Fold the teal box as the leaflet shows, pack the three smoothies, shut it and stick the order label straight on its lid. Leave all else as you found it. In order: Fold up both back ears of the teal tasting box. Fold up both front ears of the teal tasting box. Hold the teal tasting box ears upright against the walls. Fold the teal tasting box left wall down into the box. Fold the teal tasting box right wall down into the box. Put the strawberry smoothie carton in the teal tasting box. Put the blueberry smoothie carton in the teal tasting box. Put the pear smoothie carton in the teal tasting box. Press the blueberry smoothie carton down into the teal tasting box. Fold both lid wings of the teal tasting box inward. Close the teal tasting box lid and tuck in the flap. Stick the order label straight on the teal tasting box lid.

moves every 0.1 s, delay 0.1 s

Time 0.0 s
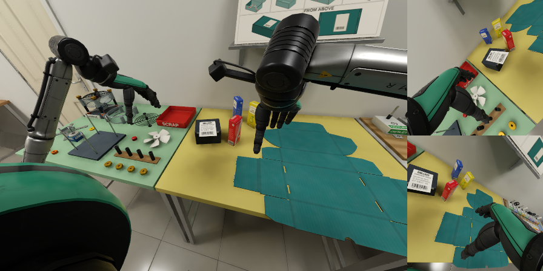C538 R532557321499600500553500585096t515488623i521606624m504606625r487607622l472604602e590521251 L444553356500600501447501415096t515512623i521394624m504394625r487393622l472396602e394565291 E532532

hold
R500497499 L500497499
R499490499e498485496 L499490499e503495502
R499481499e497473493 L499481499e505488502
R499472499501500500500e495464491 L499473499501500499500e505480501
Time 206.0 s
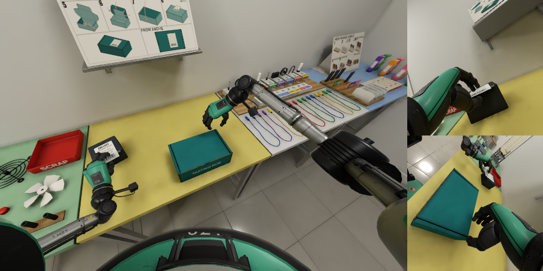C549 R511611363497598518403502475040t515519624i521574625m504574625r488575622l473577609e578567293 L397629328467553578535584459019t515470624i523435625m506436625r490460566l478461559e383574224 E500548

Lt500498500i500501500m500502500r500500499l501500500
Lt500501501i500500501m500501501r500500501l500501501
Lt500498501i500504501m500504501l500500501
Lt500497500i500504500m500505500r500500501
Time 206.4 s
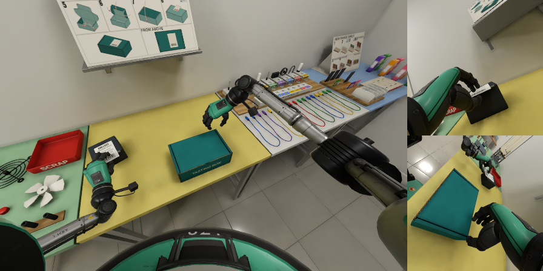C549 R511611363497598518403502475040t515519624i521574625m504574625r488575622l473577609e578567293 L396629329467553578535584459016t515468624i523436625m506438625r490460565l479461559e383574225 E500548

Lt500495500i500506500m500506500
Lt500495500i500506500m500506500
Li500506500m500505500
Lt500495500i500506500m500501500
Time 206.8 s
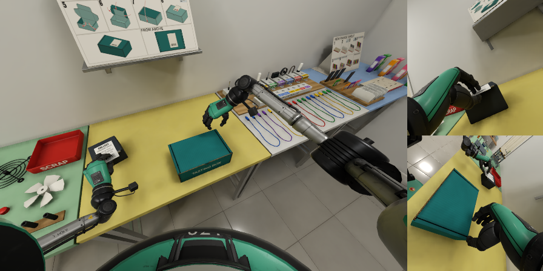C549 R511611363497598518403502475040t515519624i521574625m504574625r488575622l473577609e578567293 L397629328467553578535584459007t515465625i524442626m506443626r490460566l479461560e383574224 E500548

Lt500494500i500506500
Lt500497499i500502499m500504498
Lt500495498i499502498m500507497r500500497l500500498
L499499501
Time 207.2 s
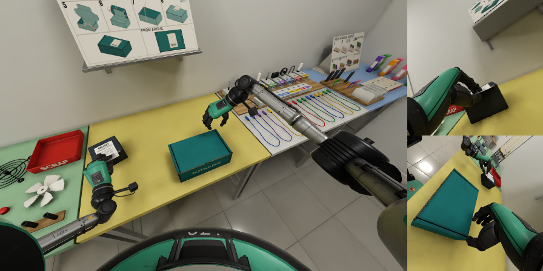C549 R511611363497598518403502475040t515519624i521574625m504574625r488575622l473577609e578567293 L397629328467552578535584459002t515463625i524447626m507444626r490460566l479461560e383574225 E500548

L500496500t500494498r500500497l501500497
L500491500m499505498r500500497
L500484500i500502499r500500497l501500498
L500475499l500500498
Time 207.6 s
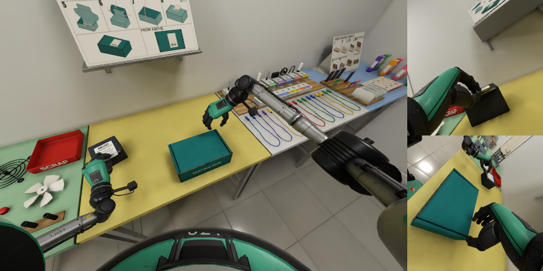C549 R511611363497598518403502475040t515519624i521574625m504574625r488575622l473577609e578567293 L396627328467553578535584459000t515461624i523447625m507446625r490460562l479461557e382573224 E500548

L500465499r500499498
L501459498l500499498e483467507
L502456498e483462512
L502462499r499499499
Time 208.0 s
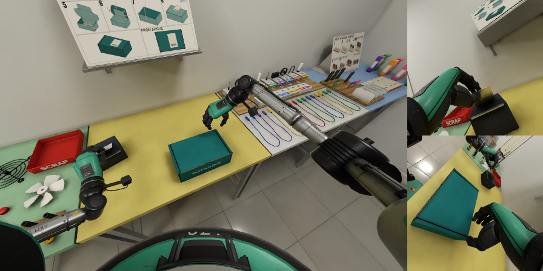C549 R511611363497598518403502475040t515519624i521574625m504574625r488575622l473577609e578567293 L397613328467553578535584458000t515460624i524448625m506448625r490459560l479460554e377563226 E500548

L501473499
L500485499
L500493499
hold
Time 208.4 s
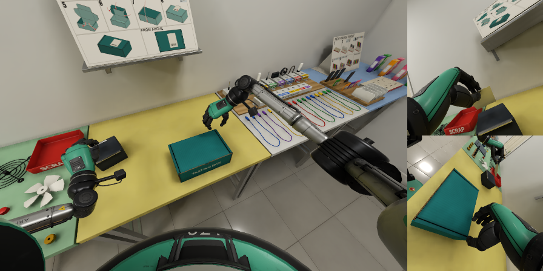C549 R511611363497598518403502475040t515519624i521574625m504574625r488575622l473577609e578567293 L397603328467553578535584458000t515460624i524448625m506448625r490459559l479460554e372551229 E500548

hold
hold
R500499499t500505500i500494500m500494500r500494500l500495500 L507498501
R500498498t500511500i500489500m500489500r500489500l500490500 L517495502
